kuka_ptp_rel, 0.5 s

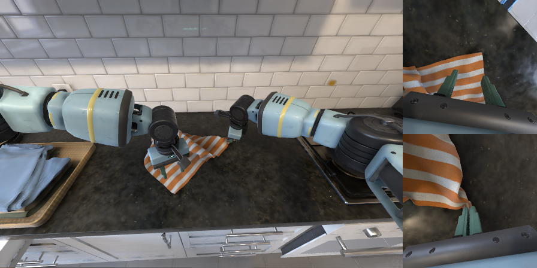R joints 102 22 -99 69 79 -68 -25, 634 -136 940, 28 3 -96, 93 -24 26, 3. L joints 119 26 -113 106 98 -71 -77, 434 97 975, -1 0 -100, -44 90 1, 50. Torso joints 482. Base. Head 0 42. Camera 143 0 1411, 74 0 -67, 0 -100 0

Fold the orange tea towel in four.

R: GRIP(0.0)
L: PTP_REL {A1 -3.78, A2 -0.82, A3 -1.65, A4 -0.52, A5 -4.10, A6 2.53, A7 1.49}
